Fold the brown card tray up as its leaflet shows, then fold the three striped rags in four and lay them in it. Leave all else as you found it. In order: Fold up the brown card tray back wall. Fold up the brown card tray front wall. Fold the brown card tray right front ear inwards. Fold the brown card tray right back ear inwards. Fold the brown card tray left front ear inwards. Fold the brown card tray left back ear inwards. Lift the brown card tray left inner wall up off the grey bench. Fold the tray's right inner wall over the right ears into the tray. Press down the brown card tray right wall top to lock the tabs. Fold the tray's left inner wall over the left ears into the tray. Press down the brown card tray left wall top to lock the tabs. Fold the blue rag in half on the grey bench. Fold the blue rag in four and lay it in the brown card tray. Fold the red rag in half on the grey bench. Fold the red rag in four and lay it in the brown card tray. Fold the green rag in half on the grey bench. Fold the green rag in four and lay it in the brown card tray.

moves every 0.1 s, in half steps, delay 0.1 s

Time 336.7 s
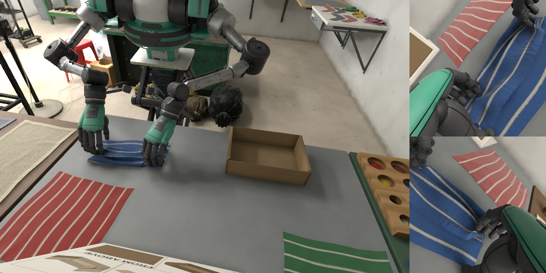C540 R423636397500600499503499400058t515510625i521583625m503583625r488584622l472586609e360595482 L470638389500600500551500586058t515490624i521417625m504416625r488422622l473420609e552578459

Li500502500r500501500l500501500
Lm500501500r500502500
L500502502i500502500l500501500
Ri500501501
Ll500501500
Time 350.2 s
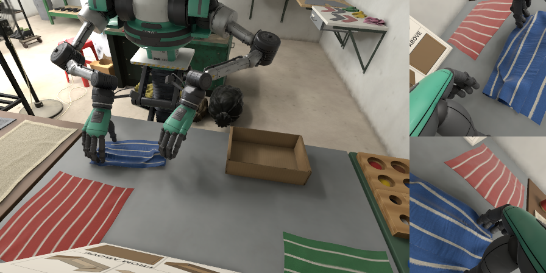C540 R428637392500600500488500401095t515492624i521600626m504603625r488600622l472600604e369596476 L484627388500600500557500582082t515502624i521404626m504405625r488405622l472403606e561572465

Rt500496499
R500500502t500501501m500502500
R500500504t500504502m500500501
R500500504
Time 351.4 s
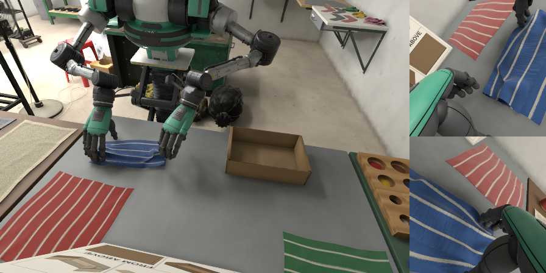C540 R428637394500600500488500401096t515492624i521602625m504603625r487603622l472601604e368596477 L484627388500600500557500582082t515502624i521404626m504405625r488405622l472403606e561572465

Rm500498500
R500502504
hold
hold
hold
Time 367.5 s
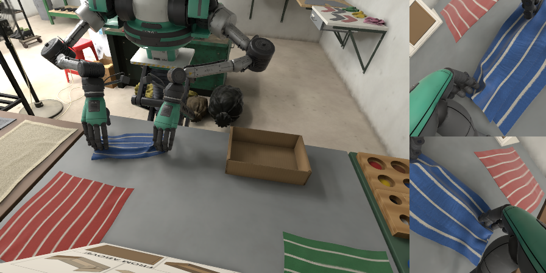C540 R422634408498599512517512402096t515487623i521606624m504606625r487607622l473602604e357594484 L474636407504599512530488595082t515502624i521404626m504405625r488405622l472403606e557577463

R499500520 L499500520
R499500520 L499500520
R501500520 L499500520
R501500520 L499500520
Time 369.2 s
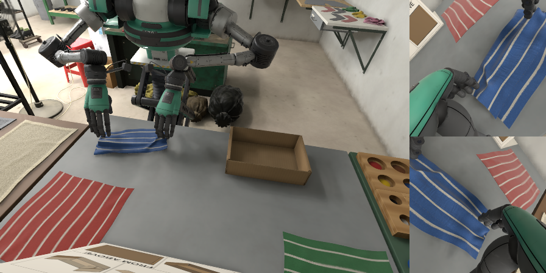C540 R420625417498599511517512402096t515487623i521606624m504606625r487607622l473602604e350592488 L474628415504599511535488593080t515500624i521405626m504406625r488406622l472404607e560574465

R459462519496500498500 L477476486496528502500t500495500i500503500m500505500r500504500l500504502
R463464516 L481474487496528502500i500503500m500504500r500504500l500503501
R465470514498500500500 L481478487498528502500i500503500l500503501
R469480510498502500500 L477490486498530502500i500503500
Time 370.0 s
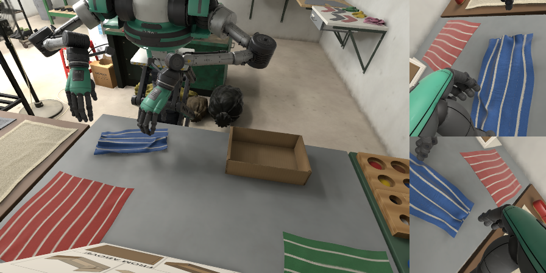C540 R408616422499600507517507402096t515487623i521606624m504606625r487607622l473602604e341586496 L464623410505600506568492573067t515493624i521410626m504413625r488412622l473412610e556573460

R477492509498502500500 L469508490498532504500t500502500m500499500
R478492507498502500500 L469508490498532502500
R478492507498504500500 L469508490498532504500
R478492507 L469508490498532504500
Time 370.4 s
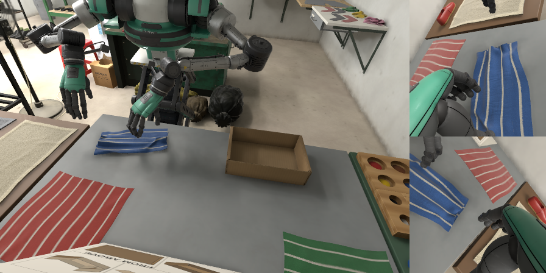C540 R403614423499600506515506401096t515487623i521606624m504606625r487607622l473602604e337584500 L457625408504600503583495556066t515493624i521412626m504413625r488412622l473412610e552575457

R478494507498502500500 L471508490498532504500
R478492507498502500500 L469508490498532502500
R475492508498502500500 L469508490498532502500
R476492506498502498500 L469508490498532502500
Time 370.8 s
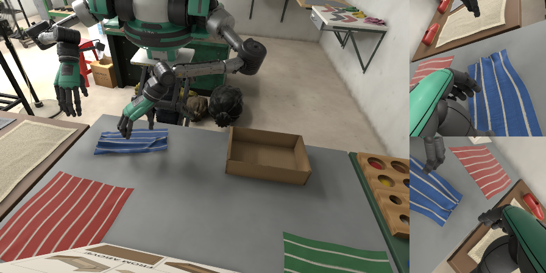C540 R398613425499600504513504401096t515487623i521606624m504606625r487607622l473602604e334582505 L450627405502600501594497533066t515494624i521412626m504413625r488412622l473412610e544577452

R478492507496502498500 L473508490498530504500e467502482
R478492507498504500500 L482512493500520502500
R477492509498504500500 L494516498
R477494509 L500520502500502500500
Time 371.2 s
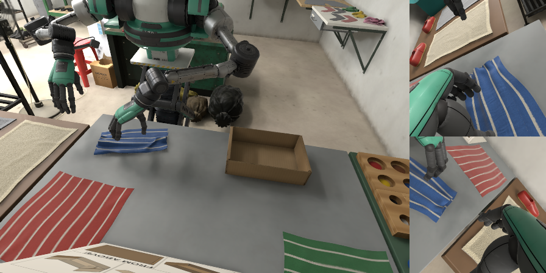C540 R394612426500600502512502401096t515487623i521606624m504606625r487607622l473602604e332579509 L445629404501600500599499517066t515494624i521412626m504413625r488412622l473412610e540578450

R478492507498502500500 L500520500
R478492507498502500500 L500520500
R478492507498502500500 L500520500
R486496505498502500500
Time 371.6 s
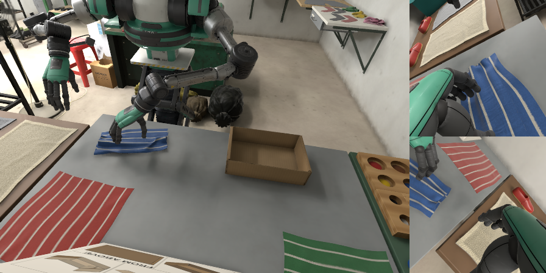C540 R388610427500600501510501400096t515487623i521606624m504606625r487607622l473602604e329575515 L445634404501600500599499516066t515494624i521412626m504413625r488412622l473412610e539580451

L500504500
hold
hold
L500504500
L500508500
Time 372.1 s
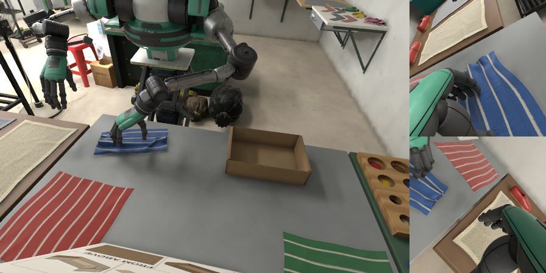C540 R387610428500600500509500400096t515487623i521606624m504606625r487607622l473602604e329575515 L445635404501600500599499516066t515494624i521412626m504413625r488412622l473412610e539580451

L500512500
L500512500
L500512500
L500512500
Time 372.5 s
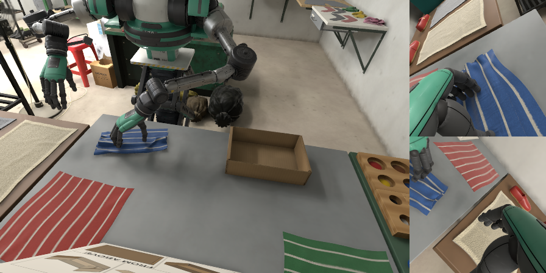C540 R387610428500600500509500400096t515487623i521606624m504606625r487607622l473602604e329575515 L445637404501600500599499516066t515494624i521412626m504413625r488412622l473412610e539581451

hold
L502506502
hold
hold
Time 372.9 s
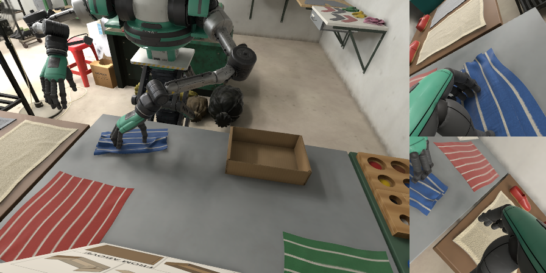C540 R387610428500600500509500400096t515487623i521606624m504606625r487607622l473602604e329575515 L445638404500600500599500516066t515494624i521413626m504413625r488412622l473412610e539582451

Lt500495500i500504499m500505500r500505500l500502500
Li500504500l500502500
Lt500495500i500505500l499501499
Lt500495500i500506500m500505500r500505500l499498499
Lt500495500i500505500m500505500r500505500l499497498
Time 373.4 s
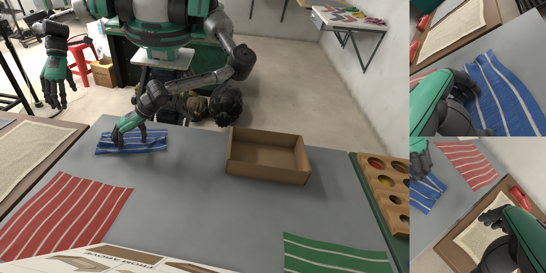C540 R387610428500600500509500400096t515487623i521606624m504606625r487607622l473602604e329575515 L445638404500600500599500516059t515490624i521416625m504417625r488416622l474417611e539582451

Lt500495500i500505500m500505500r500505500l499496498
Lt500496500i500505500m500505500r500505500l499492498
Lt500496500i500505500m500504500r500505500
Lt500496500i500505500m500504500r500505500
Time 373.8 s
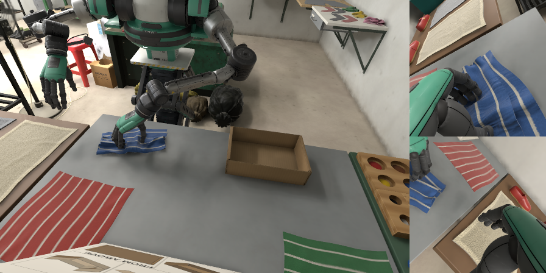C540 R387610428500600500509500400096t515487623i521606624m504606625r487607622l473602604e329575515 L445638404500600500599500516049t515486624i521421625m504423625r488423622l473414610e539582451

Lt500496500i500505500m500504500r500505500
Lt500496500i500505500m500504500r500506500
Lt500496500i500505500m500504500r500506500
Lt500496500i500505500m500504500r500506500
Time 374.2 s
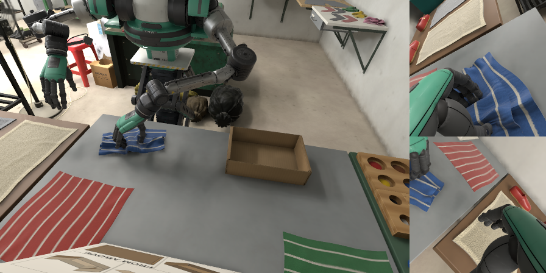C540 R387610428500600500509500400096t515487623i521606624m504606625r487607622l473602604e329575515 L445638404500600500599500516041t515483624i521425625m504427625r488429622l473410609e539582451

Lt500496500i500505500m500504500r500506500
Lt500496500i500505500m500504500r500506500
Lt500496500i500505500m500504500r500506500
Lt500496500i500505500m500504500r500506500
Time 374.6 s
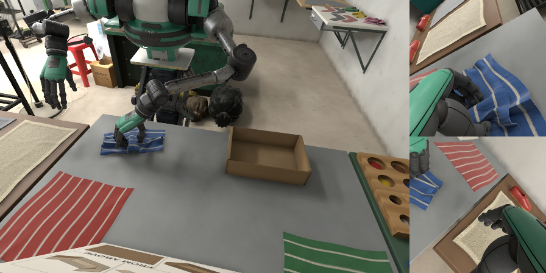C540 R387610428500600500509500400096t515487623i521606624m504606625r487607622l473602604e329575515 L445638404500600500599500516032t515479624i521430625m504433625r488437622l472410609e539582451

Lt500496500i500505500m500504500r500506500
Lt500495500i500505500m500504500r500506500
Lt500495500i500505500m500504501r500506499
Lt500495500i500505500m500504501r500506499
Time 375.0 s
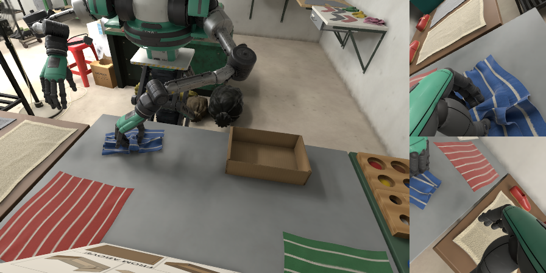C540 R387610428500600500509500400096t515487623i521606624m504606625r487607622l473602604e329575515 L445638404500600500599500516023t515474625i521436625m504438625r488444622l472410609e539582451

Lt500495500i500505500m500505500r500506500
Lt500495500i500506500m500505500
Lt500495500i500506500m500505500r500505500
Lt500494500i500506500m500505500
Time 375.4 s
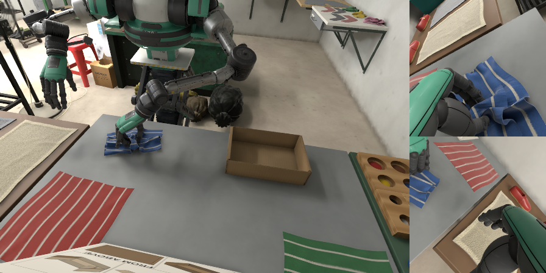C540 R387610428500600500509500400096t515487623i521606624m504606625r487607622l473602604e329575515 L445638404500600500599500516012t515470625i521442626m504443625r488450622l472410609e539582451

Lt500494500i500506500m500505500
Lt500493499i500507499m500505500
Lt501492499i500507499m500505500
Lt500496499i500507498m500505500
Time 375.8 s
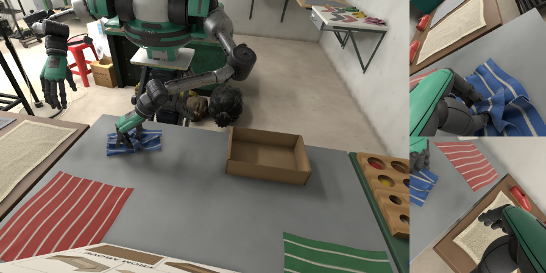C540 R387610428500600500509500400096t515487623i521606624m504606625r487607622l473602604e329575515 L445638404500600500599500516005t515468626i521447626m504449626r488453622l472410609e539581451

Lt501492498i499504499m500501499
Lt501486496i499506498m500502498
Lt501483495i499508497m500502498
hold
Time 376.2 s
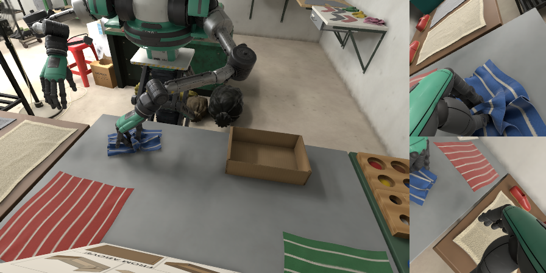C540 R387610428500600500509500400096t515487623i521606624m504606625r487607622l473602604e329575515 L445638404501600500599499516002t515467625i521449626m504450625r488453622l472410609e539581451

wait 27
L502500500t502479493i498510496m500505498
L502492500t502478493i498511496l500501500
L502484500
R500498500 L500480500
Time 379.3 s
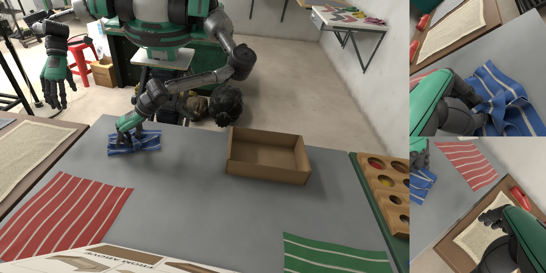C540 R387610428500600500509500400096t515487623i521606624m504606625r487607622l473602604e329575515 L445637404501600500599499516001t514465625i520449626m504450625r488453622l472411609e539581451

L500478502t503478492i500512495l500501500
L500476502l500502501
L502470500500502500500
L504464498500504500500t502478492m501506497
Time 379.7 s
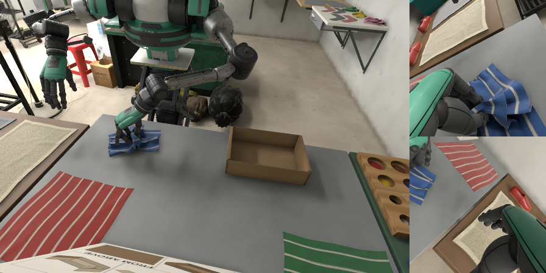C540 R387610428500600500509500400096t515487623i521606624m504606625r487607622l473602604e329575515 L445632404501600500599499516001t515465625i522449626m504450625r488453622l472412609e540579450

L506460498500506500500l500499500
L508458501500506500500l500498499
L506458500500506502500
L506460500500506502500
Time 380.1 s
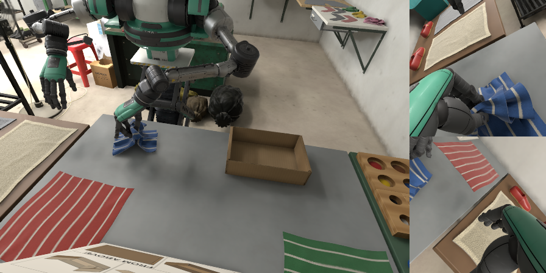C540 R387610428500600500509500400096t515487623i521606624m504606625r487607622l473602604e329575515 L447624404501600500599499512001t515465625i523449626m504450625r488453622l472412610e541577450

L506460500500506500500e504480494
L508460499500508500500l500497499
L516460499500510500500
L522462499500510500500
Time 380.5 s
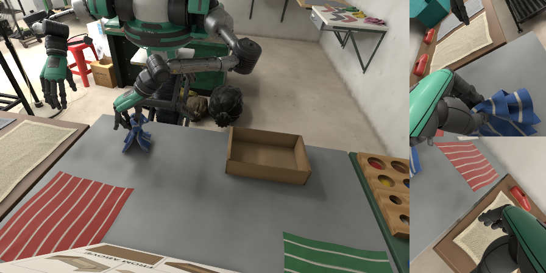C540 R387610428500600500509500400096t515487623i521606624m504606625r487607622l473602604e329575515 L448616403500600500600500507001t515465625i523449626m504450625r488453622l472413610e542573449

L526462502500512500500
L528464502500512500500
L528462502500512500500
L526462502502512498500
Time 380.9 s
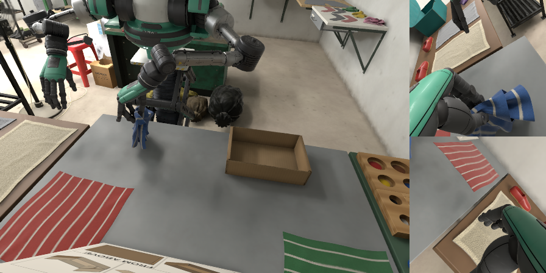C540 R387610428500600500509500400096t515487623i521606624m504606625r487607622l473602604e329575515 L453609403500600499600500499001t516465625i523449626m504450625r488453622l472413610e544571450

L526464502502512498500
L528464500500512500500
L528462502500512500500
L526464502500510500500
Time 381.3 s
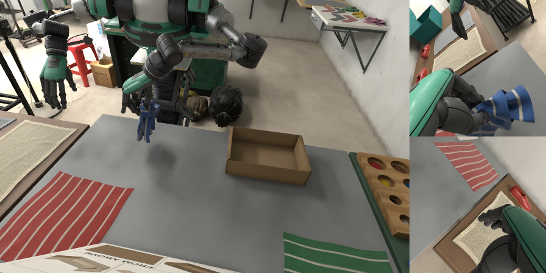C540 R387610428500600500509500400096t515487623i521606624m504606625r487607622l473602604e329575515 L459601404500600500600500490001t516465625i523449626m504450625r488453622l472413610e546568450

L516478501
L506492500500504500500
hold
hold
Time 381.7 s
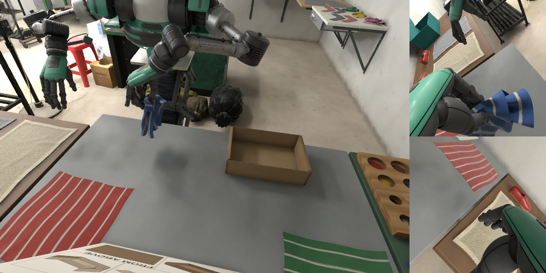C540 R387610428500600500509500400096t515487623i521606624m504606625r487607622l473602604e329575515 L462597404500600500599500486001t516465625i523449626m504450625r488453622l472412610e546567451

hold
hold
hold
hold
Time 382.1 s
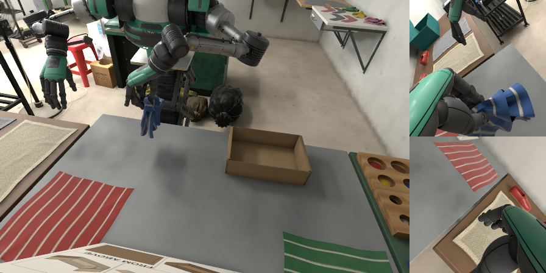C540 R387610428500600500509500400096t515487623i521606624m504606625r487607622l473602604e329575515 L462597404500600500599500486001t516465625i523449626m504450625r488453622l472412610e546567451

hold
hold
hold
hold
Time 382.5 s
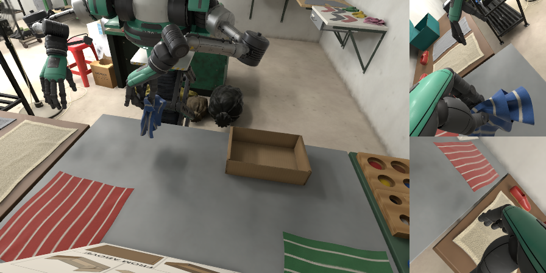C540 R387610428500600500509500400096t515487623i521606624m504606625r487607622l473602604e329575515 L461597404500600500599500486001t516465625i523449626m504450625r488453622l472412610e546567451

hold
hold
hold
hold
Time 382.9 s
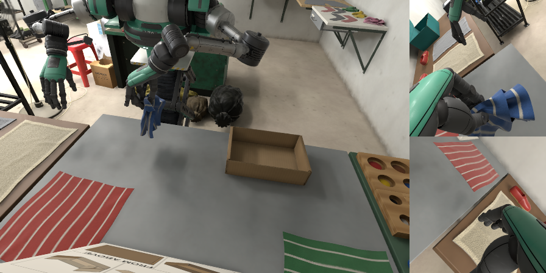C540 R387610428500600500509500400096t515487623i521606624m504606625r487607622l473602604e329575515 L461597404500600500599500486001t516465625i523449626m504450625r488453622l472412610e546567451

hold
hold
hold
B501508500
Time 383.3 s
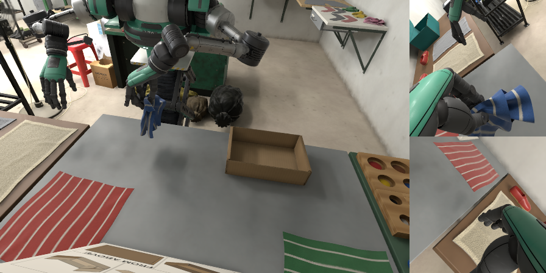C540 R387610428500600500509500400096t515487623i521606624m504606625r487607622l473602604e329575515 L461597404500600500599500486001t516465625i523449626m504450625r488453622l472412610e546567451

B503522500
B505539500
B506550500
B506554500
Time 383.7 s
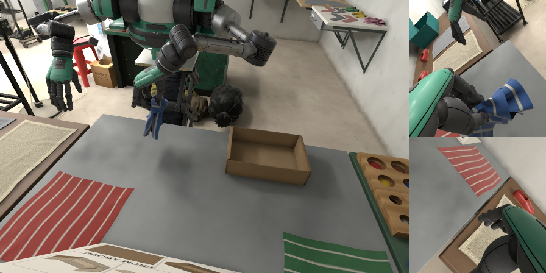C540 R399610424500600500509500400096t515487623i521606624m504606625r487607622l473602604e341575512 L473597400500600500599500486001t516465625i523449626m504450625r488453622l472412610e559567447

B506549499
B505537499
B503521500
hold
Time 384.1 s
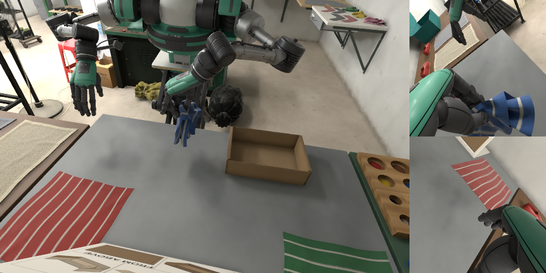C540 R416609419499600500509500400096t515487623i521606624m504606625r487607622l473602604e357575507 L491598395499600500599501486001t516465625i523449626m504450625r488453622l472412610e574567442

hold
hold
hold
hold
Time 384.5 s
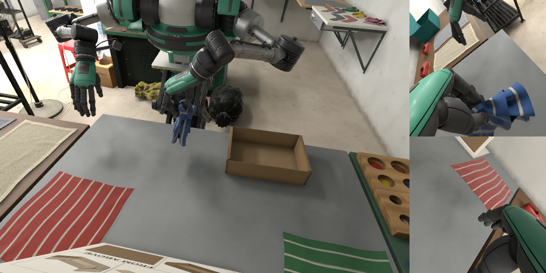C540 R414610420500600500509500400096t515487623i521606624m504606625r487607622l473602604e356575507 L489597396500600500599500486001t516465625i523449626m504450625r488453622l472412610e574567442

hold
hold
hold
hold
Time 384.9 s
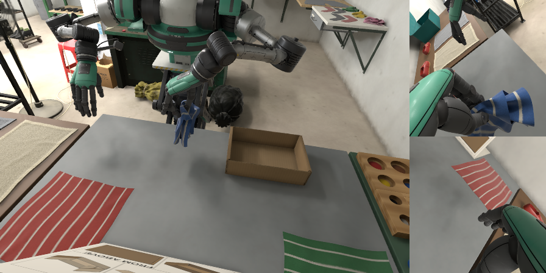C540 R415610419500600500509500400096t515487623i521606624m504606625r487607622l473602604e357575507 L489597395500600500599500486001t516465625i523449626m504450625r488453622l472412610e574567442

hold
hold
hold
hold
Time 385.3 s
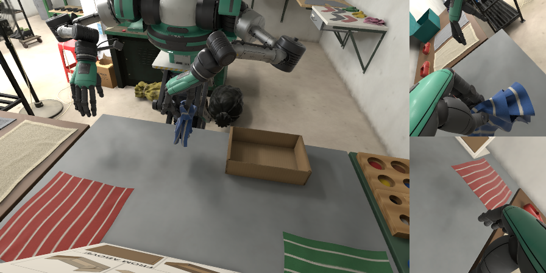C540 R415610419500600500509500400096t515487623i521606624m504606625r487607622l473602604e357575507 L490597395500600500599500486001t516465625i523449626m504450625r488453622l472412610e574567442

hold
L524494502
L550490501500502502500
L566486502500502504500
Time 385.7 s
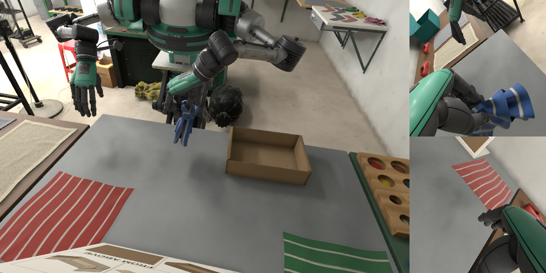C540 R415610419500600500509500400096t515487623i521606624m504606625r487607622l473602604e357575507 L494596395499600500599501486001t516465625i523449626m504450625r488453622l472412610e577567444

L566488502502502504500
L564486502
L562488500502500502500
L564492496502500504500
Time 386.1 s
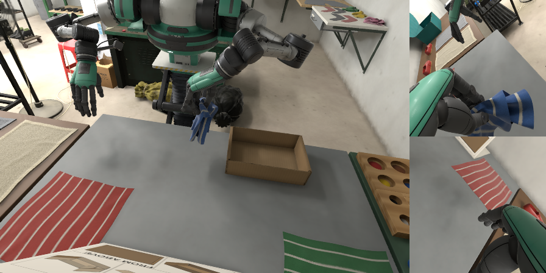C540 R415610419500600500509500400096t515487623i521606624m504606625r487607622l473602604e357575507 L507594396497600500599503485001t516465625i523449626m504450625r488453622l472412610e584566450

L571498491502500504500
L573498489502500506500
L573500489502500506500e524492526
L571500489e521488521
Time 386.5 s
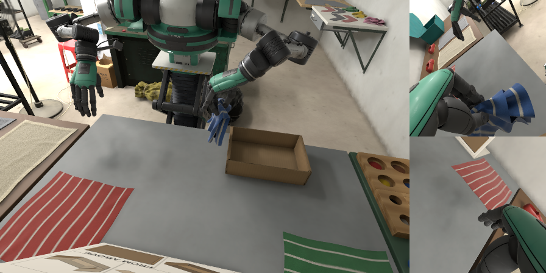C540 R415610419500600500509500400096t515487623i521606624m504606625r487607622l473602604e357575507 L521594394492600501599508485001t516465625i523449626m504450625r488453622l472412610e590565455

L571500487500500504500
L571498487502502506500
L573498489502502506500
L573500489502500504500
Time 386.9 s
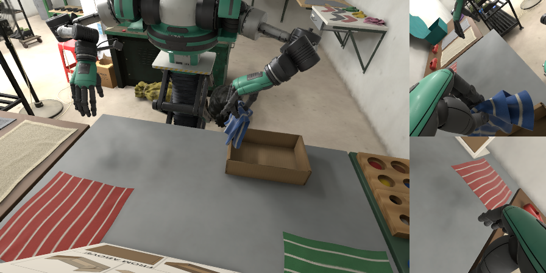C540 R415610419500600500509500400096t515487623i521606624m504606625r487607622l473602604e357575507 L536593391488599502598512484001t516465625i523449626m504450625r488453622l472412610e593564459

L567502488502500506500
L545514491501500508500
L520526497501500510500
L506534498501500510500
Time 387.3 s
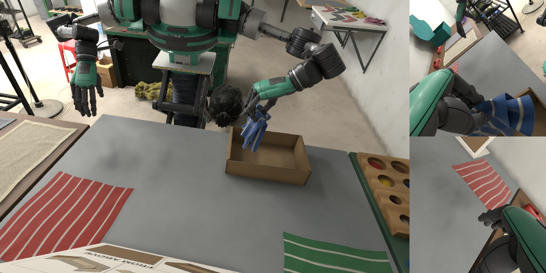C540 R415610419500600500509500400096t515487623i521606624m504606625r487607622l473602604e357575507 L545596390483598503597518485001t516465625i523449626m504450625r488453622l472412610e594565460

L504532498501500512500
L504534500501500512500
L504534500501500512500
L506534498501500512500
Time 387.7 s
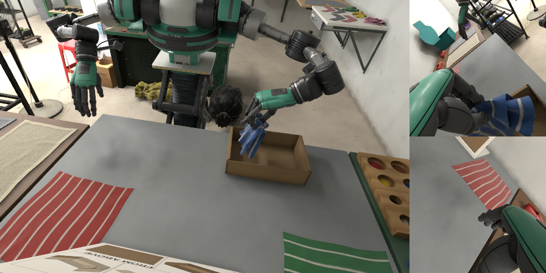C540 R415610419500600500509500400096t515487623i521606624m504606625r487607622l473602604e357575507 L546602389476597504596525485001t516465625i523449626m504450625r488453622l472412610e594567461

L504530498503500510500
L502520500502500506500
hold
hold
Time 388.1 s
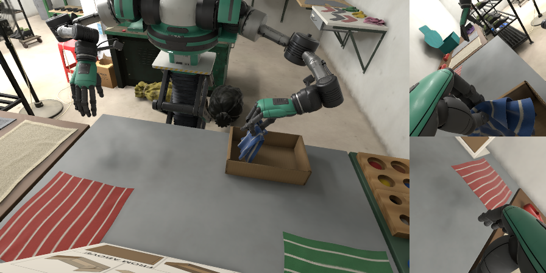C540 R415610419500600500509500400096t515487623i521606624m504606625r487607622l473602604e357575507 L546607389470595505594531485001t516465625i523448626m504450625r488453622l472412610e594569461

hold
hold
hold
hold
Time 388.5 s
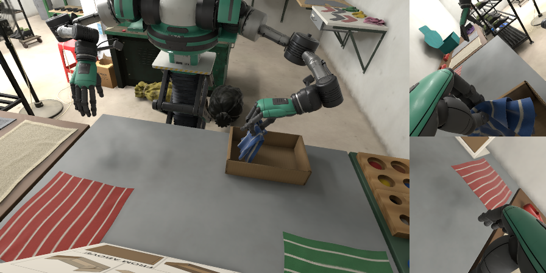C540 R415610419500600500509500400096t515487623i521606624m504606625r487607622l473602604e357575507 L546607389470595505594531485001t516465625i523448626m504450625r488453622l472412610e594569461

hold
L502500500
L506508498
L508518499e500496498
L510524497
